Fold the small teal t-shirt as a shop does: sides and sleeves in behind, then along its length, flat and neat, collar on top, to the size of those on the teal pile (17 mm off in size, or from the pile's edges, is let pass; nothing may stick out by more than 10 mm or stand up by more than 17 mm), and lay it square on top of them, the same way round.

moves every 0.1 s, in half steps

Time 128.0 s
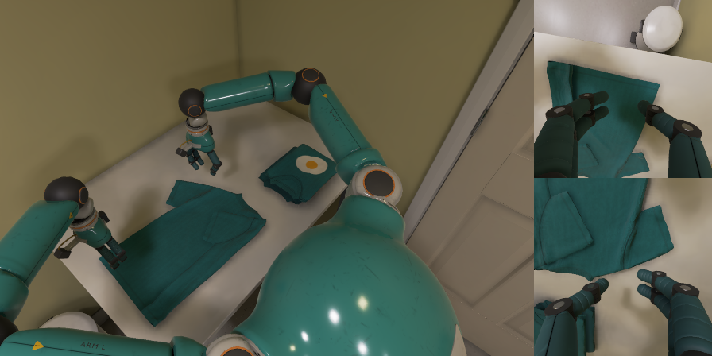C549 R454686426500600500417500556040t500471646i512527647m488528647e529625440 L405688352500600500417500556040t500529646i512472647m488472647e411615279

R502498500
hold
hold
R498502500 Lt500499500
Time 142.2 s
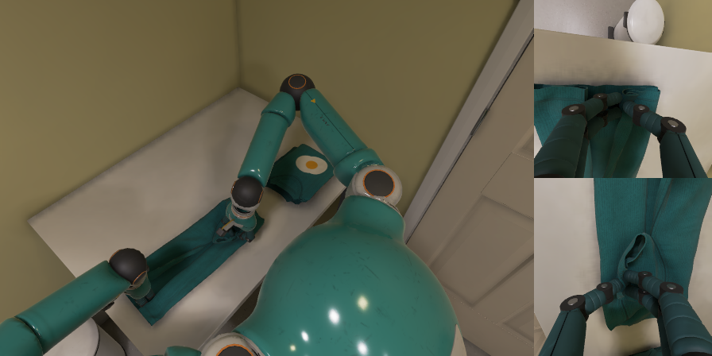C549 R480708381484598513425479562006t500489644i512511646m488511645e522627437 L418712340478596518426472561005t500511643i512489645m488489645e410621267

R498498500492500490500t500492502i500507501m500507501 L498496502480500474500t500509502i500493501m500492501
R498498502492500490500t500492501i500508501m500508501 L498496502480500474500t500509501i500492501m500492501
R500498502492500490500i500504500 L498496502480500476500t500504500i500496500
R500498500490500490500 L498498502478500476500t500503500
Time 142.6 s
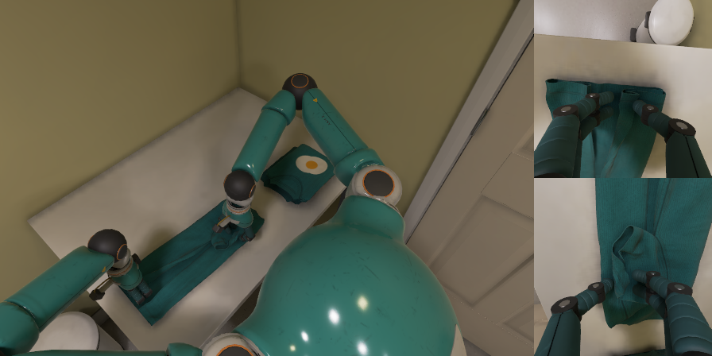C549 R480708381491599508423488563027t500477646i512521647m488521647e523627438 L418711341497600503423496564028t500523646i512479647m488479647e409621271

R498498500490500490500 L498498502480500476500e496504534
R498500502492500488500 L500500502484500478500
R500500502492500490500 L500500500488500484500
R500500500494500494500 L500500500492500492500
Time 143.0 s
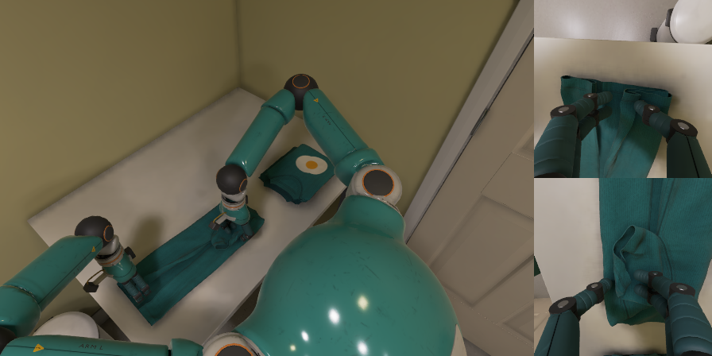C549 R480708381499600501423499563030t500476646i512523647m488523647e524628439 L418711341513599490424516563030t500524646i512477646m488477647e409622278

L500500500
hold
hold
hold
R502500498 L502500498
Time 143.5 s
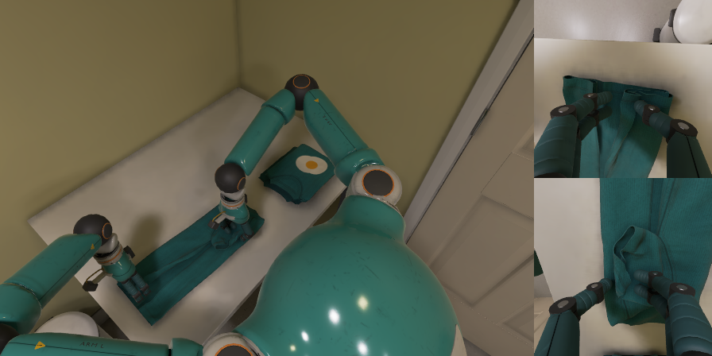C549 R480708381500600500423500564030t500476646i512523647m488523647e524629439 L418711341513598489424518563030t500524646i512477646m488477647e409622278

R504500496 L506500496
R504498494 L508500494
R506498494 L510500492
R506498492 L510500490
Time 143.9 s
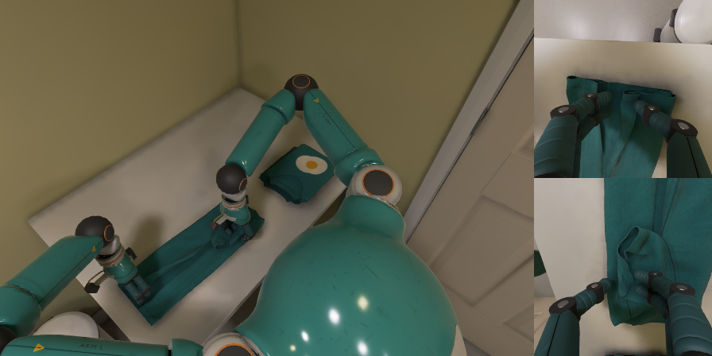C549 R481707380500600500423500563030t500476646i512523647m488523647e524628439 L420711339513598489424517563030t500524646i512477646m488477647e409622277

R506498492 L512500490
R508500492 L512498490
R508500492 L512498490
R508498490 L512500490
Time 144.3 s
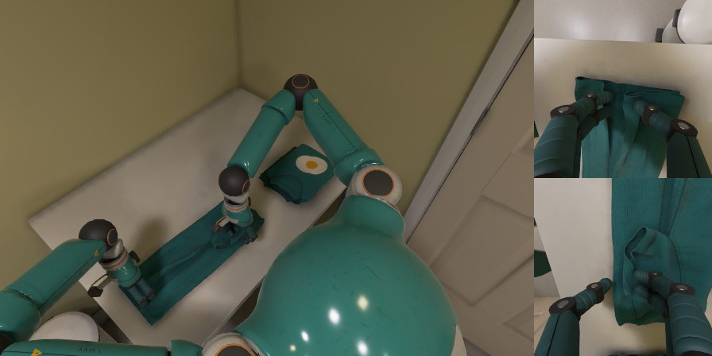C549 R482707379500600500423500564030t500476646i512523647m488523647e524628438 L422711337513598489424517563030t500524646i512477646m488477647e409622275

R508498488 L512500490
R510500488 L514498488e504490494
R510500488 L514498488
R510498490 L514498490
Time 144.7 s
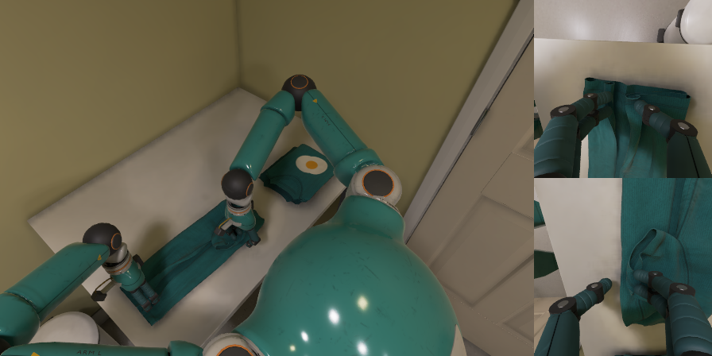C549 R484707376500600500423500563030t500476646i512523647m488523647e523628438 L425710335513598489424517563030t500524646i512477646m488477647e409620274

R506496492 L512496490
R504488496e500482494 L512486492504500502500
R504476498e504478494 L512474492506500506500
R502466500 L510464494506500508500
